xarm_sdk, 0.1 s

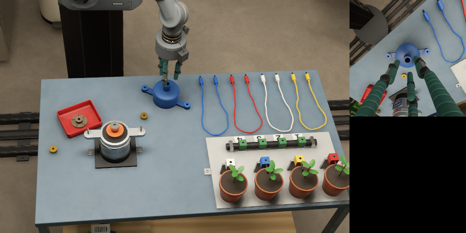R 407 274 127, 1 -1 -100, -12 99 -1, 44. Camera 1650 99 1634, -58 10 -81, 7 99 7
arm.set_servo_cartesian([407.4, 273.6, 127.2, -179.6, 0.5, -173.0])
arm.set_gripper_position(295)

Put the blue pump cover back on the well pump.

arm.set_servo_cartesian([404.4, 275.5, 117.1, -180.3, 0.2, -166.0])
